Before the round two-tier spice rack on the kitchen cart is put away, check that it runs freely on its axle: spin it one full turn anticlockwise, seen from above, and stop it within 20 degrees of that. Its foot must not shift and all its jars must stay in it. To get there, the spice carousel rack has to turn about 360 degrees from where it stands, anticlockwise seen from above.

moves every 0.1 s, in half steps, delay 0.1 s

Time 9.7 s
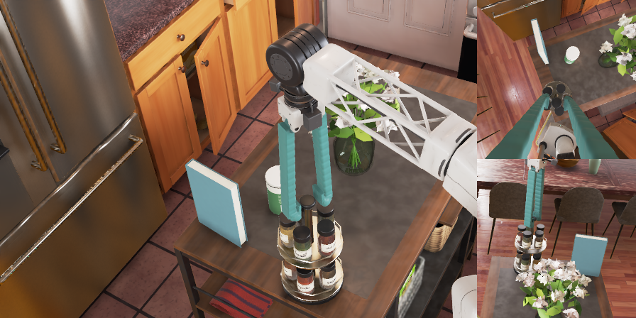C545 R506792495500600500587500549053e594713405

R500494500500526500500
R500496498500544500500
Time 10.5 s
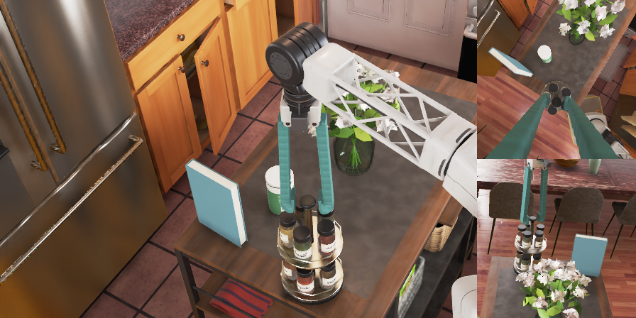C545 R507791495500600500598500478053e594713405

R500500500500582500500
R500500500500576500500
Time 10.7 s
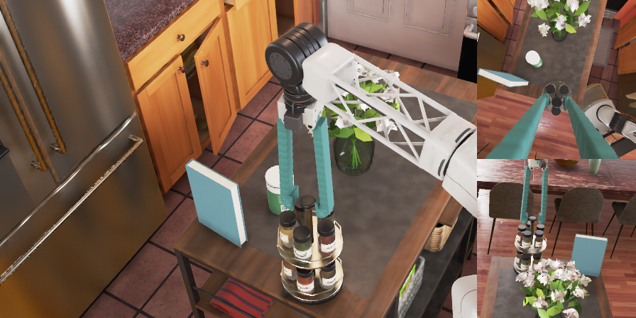C545 R506791495500600500587500450053e594713405

R500500500500564500500
R500500500500548500500
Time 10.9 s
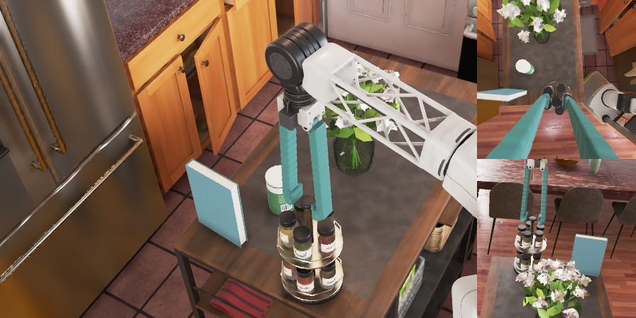C545 R506791495500600500569500428053e594713405

R500500500500534500500
R500500500500518500500
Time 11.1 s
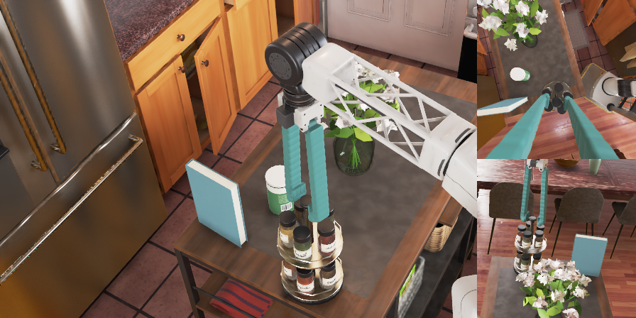C545 R506791495500600500554500416053e594713405

hold
hold
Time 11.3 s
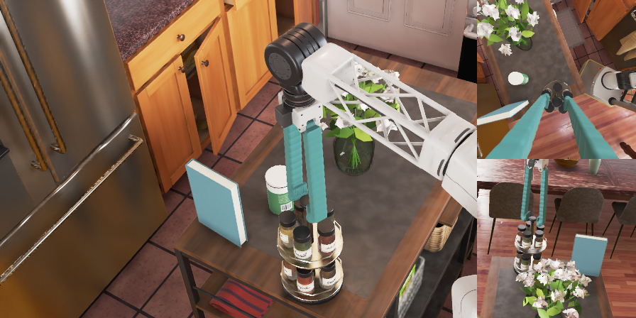C545 R506791495500600500548500412053e594713405

R500500500500500500460
R502500500500500500460
R502500500500500500460
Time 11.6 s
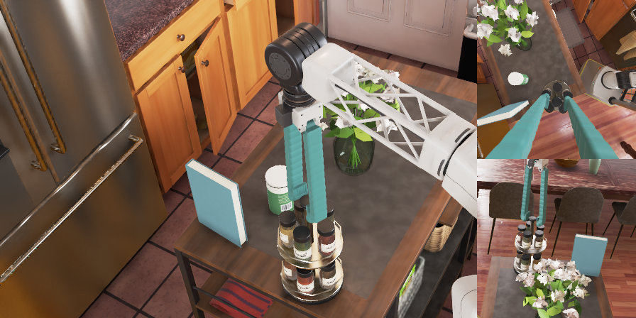C545 R506791495500600500547500412053e594713405

R500500500500500500460
R500500500500500500460
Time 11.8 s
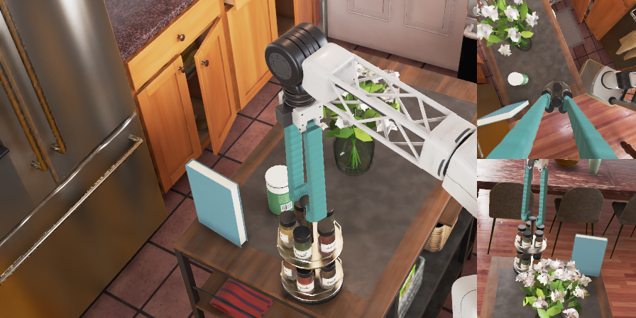C545 R506791495500600500547500412043e594713405

R500500500500500500464
hold
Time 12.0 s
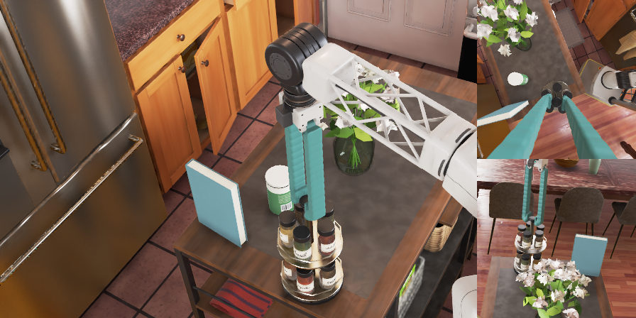C545 R507791495500600500547500412034e594713405

hold
R500500502500498500500
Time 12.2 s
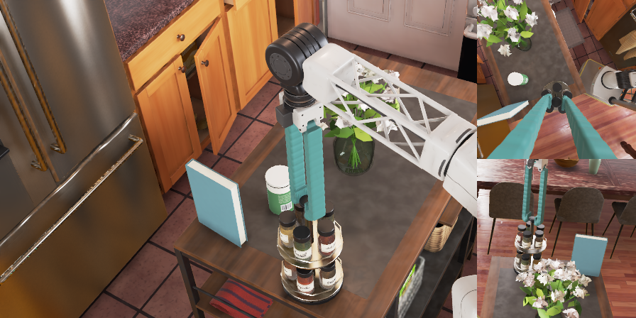C545 R507791495500600500547500412034e594713405

R500502502500488500500
R500504502500474500500
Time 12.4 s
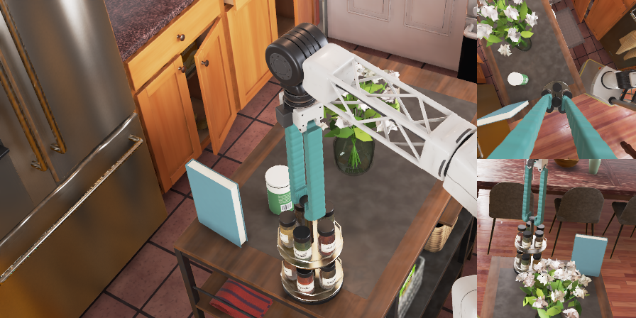C545 R507791495500600500548500412033e594713405

R500506502500458500500
R498506502500444500500
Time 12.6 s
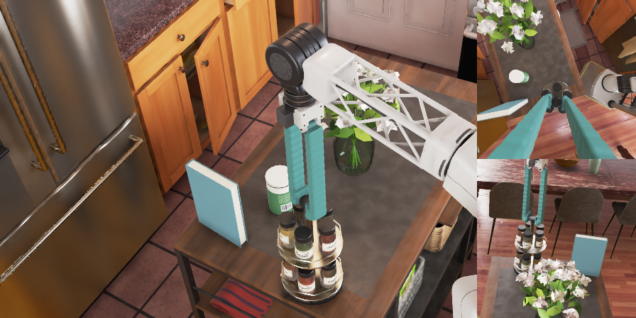C545 R507791495500600500555500417033e594713405

R498506502500432500500
R498506502498422500500
